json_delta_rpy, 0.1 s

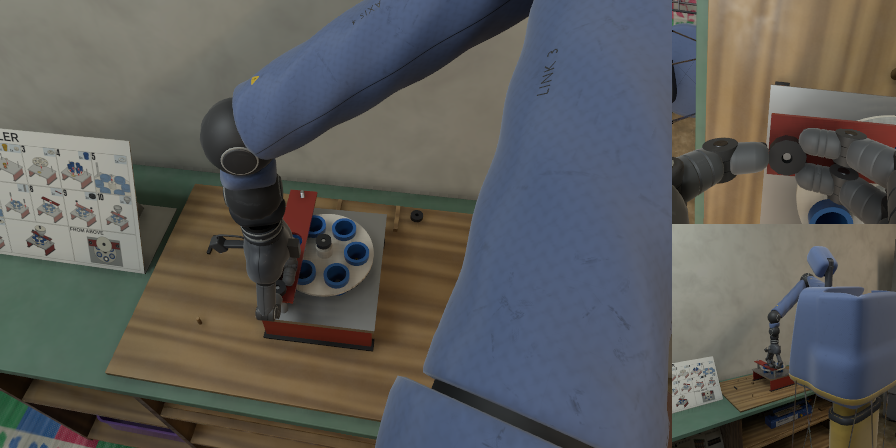R 554 -68 174, -1 1 -100, 100 -7 -1, 21, tips 0 -23 158, 15 21 159, -15 20 159. Camera 141 -215 907, 61 6 -79, 4 -100 -4

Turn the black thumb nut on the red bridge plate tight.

{"arm": {"position": {"x": 0.0, "y": -0.1, "z": 0.0}, "rotation": {"roll": 0.0, "pitch": 0.0, "yaw": -5.6}, "grip": 0.02, "thumb": {"thumb_x": 0.0, "thumb_y": 1.5, "thumb_z": -1.3}, "index": {"index_x": 0.0, "index_y": -0.9, "index_z": -0.8}, "middle": {"middle_x": 0.0, "middle_y": -1.2, "middle_z": -0.9}}}
